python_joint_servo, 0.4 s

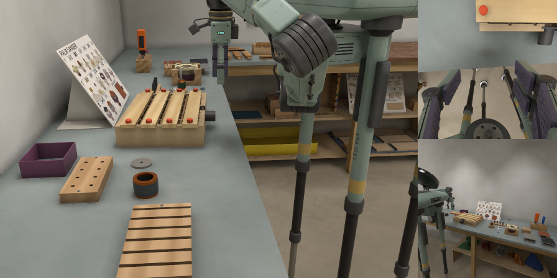R joints -63 116 41 129 37 104 -66, 437 -76 216, 0 -3 -100, -33 -95 3, 70. Torso joints 593. Base. Camera 794 921 455, -28 -88 -38, -95 31 -1
arm.servo_j([-1.099, 2.017, 0.708, 2.251, 0.650, 1.808, -1.160])
arm.gripper.move(0.070)
torso.move(0.593)
base.move(0.000, 0.000, 0.000)

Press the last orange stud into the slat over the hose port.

finish()
